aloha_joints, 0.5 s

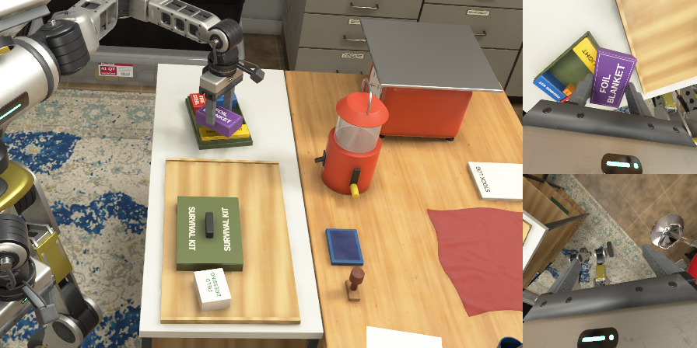R joints -32 128 33 120 116 -71 46, 370 -264 199, 0 0 -100, 0 -100 0, 110. L joints 110 111 -110 114 -96 92 1, 261 502 105, 1 -1 -100, -7 -100 1, 58. Torso joints 427. Base. Camera 926 -723 1162, -30 69 -66, 87 48 11
[1.922, 1.930, -1.914, 1.994, -1.681, 1.602, 0.014, 0.53, -0.563, 2.235, 0.579, 2.087, 2.023, -1.235, 0.808, 1.00, 0.427, 0.000, 0.000, 0.000]

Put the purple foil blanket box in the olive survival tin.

[1.915, 1.955, -1.887, 1.811, -1.689, 1.605, -0.575, 0.48, -0.563, 2.235, 0.579, 2.087, 2.023, -1.235, 0.808, 1.00, 0.427, 0.000, 0.000, 0.000]
